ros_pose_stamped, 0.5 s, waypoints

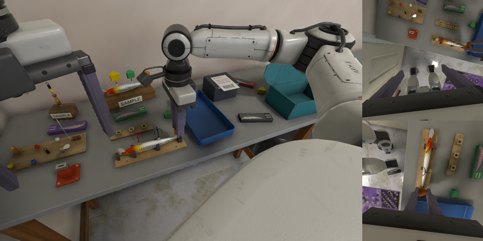R 414 -314 911, 0 0 -100, 93 -37 0, 26. L 371 -38 1084, 0 0 -100, 0 -100 0, 128. Base. Camera 130 -57 1296, 53 -51 -68, -69 -72 0
right_pose: {position: {x: 0.4139, y: -0.3136, z: 0.9112}, orientation: {x: -0.828, y: -0.561, z: 0.000, w: 0.000}}
right_gripper: {position: 0.0257}
left_pose: {position: {x: 0.3709, y: -0.0383, z: 1.0841}, orientation: {x: 1.000, y: 0.001, z: 0.000, w: 0.000}}
left_gripper: {position: 0.1280}
base: {forward: 0.0000, left: 0.0000, turn_left: 0.000}

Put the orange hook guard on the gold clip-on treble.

right_pose: {position: {x: 0.4139, y: -0.3136, z: 0.9132}, orientation: {x: -0.828, y: -0.560, z: -0.001, w: 0.000}}
right_gripper: {position: 0.0427}
left_pose: {position: {x: 0.3710, y: -0.0384, z: 1.0845}, orientation: {x: 1.000, y: 0.001, z: 0.000, w: 0.000}}
